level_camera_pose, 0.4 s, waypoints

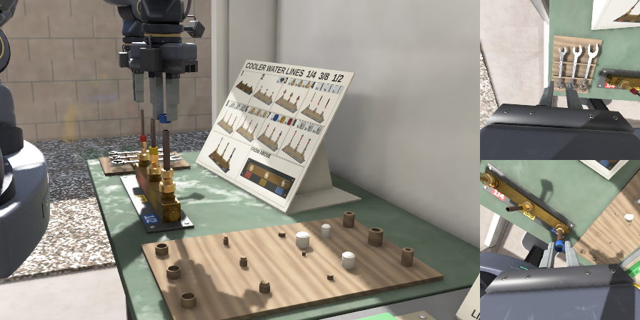R -131 150 888, 0 100 -1, 87 0 -50, 20. L -263 182 1326, 0 100 0, 34 0 -94, 24. Base. Camera 1131, 0 26 97, 100 -1 0
R467538472500600499587500450020 L434546582500600500534500406024 B500500500

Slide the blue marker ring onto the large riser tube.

R467545472500600500587500451016 L434546582499600500534500406024
